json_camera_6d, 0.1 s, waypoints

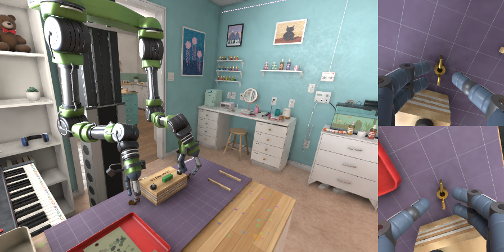R -207 260 681, -3 96 29, -52 -27 81, 29, tips 0 -23 145, 12 22 147, -12 22 146. L 0 213 861, -4 95 29, 89 17 -43, 29, tips 0 23 145, 12 -22 147, -12 -23 146. Base. Camera 1370, 4 -95 -30
{"right": {"position": [-0.207, 0.260, 0.681], "rotation": [-0.854, 0.125, -0.505, -0.520, -0.266, 0.812], "gripper": 0.029, "thumb": [0.000, -0.023, 0.145], "index": [0.012, 0.022, 0.147], "middle": [-0.012, 0.022, 0.146]}, "left": {"position": [0.000, 0.213, 0.861], "rotation": [0.462, -0.243, 0.853, 0.886, 0.173, -0.431], "gripper": 0.029, "thumb": [0.000, 0.023, 0.145], "index": [0.012, -0.022, 0.147], "middle": [-0.012, -0.023, 0.146]}, "base": [0.000, 0.000, 0.000]}

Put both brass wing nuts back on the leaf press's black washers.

{"right": {"position": [-0.207, 0.277, 0.686], "rotation": [-0.845, 0.130, -0.519, -0.534, -0.265, 0.803], "gripper": 0.023, "thumb": [0.000, -0.022, 0.145], "index": [0.012, 0.020, 0.147], "middle": [-0.012, 0.022, 0.146]}, "left": {"position": [0.000, 0.230, 0.866], "rotation": [0.466, -0.241, 0.852, 0.884, 0.170, -0.435], "gripper": 0.025, "thumb": [0.000, 0.022, 0.145], "index": [0.012, -0.021, 0.147], "middle": [-0.012, -0.023, 0.147]}, "base": [-0.001, 0.001, 0.000]}
